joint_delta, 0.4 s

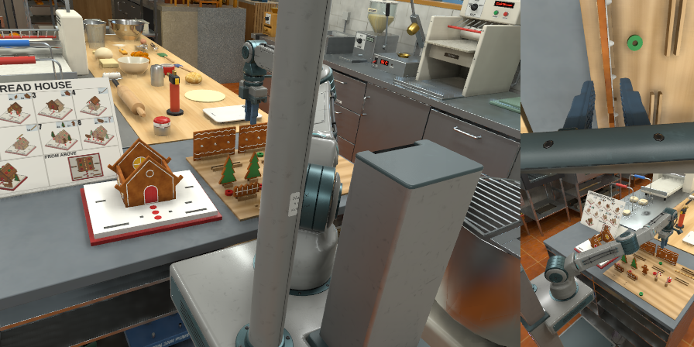R joints -137 -74 -106 47 -67 90 91, 705 -249 130, 0 0 -100, -100 -1 0, 26. Torso joints 571. Base. Camera -429 406 603, 75 -47 -46, -50 -86 8

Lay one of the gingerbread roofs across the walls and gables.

R508483493512493479501500 B500500500
